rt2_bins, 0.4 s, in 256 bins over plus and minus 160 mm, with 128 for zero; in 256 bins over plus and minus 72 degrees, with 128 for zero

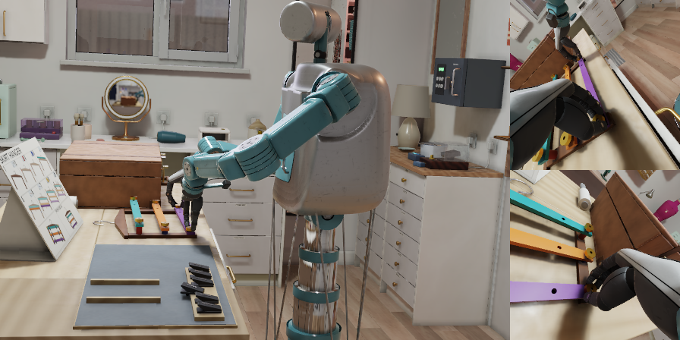R 421 -303 36, 0 0 -100, 84 -54 0, 14, tips 14 32 124, 24 60 125, 5 62 125. L 396 14 36, 0 0 -100, -16 99 0, 13, tips 16 -34 124, 23 -59 123, 6 -64 125. Base. Camera 559 2048 530, -16 -97 -15, -99 16 5

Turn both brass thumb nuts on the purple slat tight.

0 128 128 128 128 128 128 207 121 108 135 131 140 132 127 139 132 128 128 128 128 128 128 208 132 146 134 129 122 130 128 116 132 128 128 128
